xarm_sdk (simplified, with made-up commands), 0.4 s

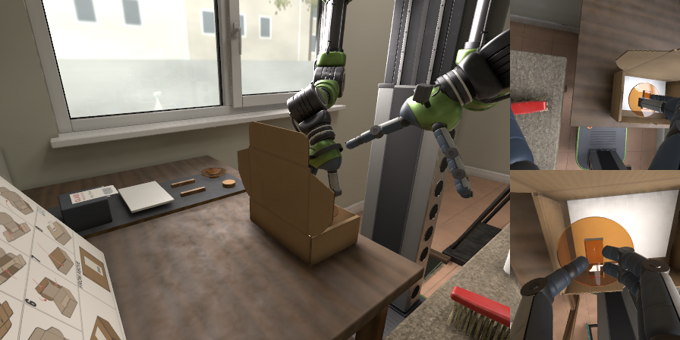R 455 75 110, 8 0 -100, -2 -100 0, 17, tips 0 -17 144, 12 17 146, -12 16 146. L 468 256 244, 50 -12 -86, 0 -99 14, 126, tips 0 103 127, 12 -103 129, -12 -103 129. Base. Camera 926 486 410, -54 -77 -34, -82 58 -2
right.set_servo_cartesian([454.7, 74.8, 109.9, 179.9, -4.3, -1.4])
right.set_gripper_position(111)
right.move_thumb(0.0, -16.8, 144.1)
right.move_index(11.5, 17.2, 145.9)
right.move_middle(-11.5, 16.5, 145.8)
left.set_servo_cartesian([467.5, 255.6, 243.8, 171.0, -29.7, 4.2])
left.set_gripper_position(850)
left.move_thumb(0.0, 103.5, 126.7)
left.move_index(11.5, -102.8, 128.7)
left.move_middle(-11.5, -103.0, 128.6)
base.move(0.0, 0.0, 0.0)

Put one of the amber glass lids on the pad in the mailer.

right.set_servo_cartesian([456.3, 75.4, 58.3, 180.1, -0.9, -1.4])
right.set_gripper_position(13)
right.move_thumb(0.0, -6.1, 139.8)
right.move_index(11.5, 7.2, 142.2)
right.move_middle(-11.5, 6.2, 142.2)
left.set_servo_cartesian([467.9, 255.9, 243.6, 171.1, -29.7, 4.2])
left.move_thumb(0.0, 103.4, 126.8)
left.move_index(11.5, -102.7, 128.8)
left.move_middle(-11.5, -102.9, 128.7)
base.move(0.0, -0.1, 0.0)
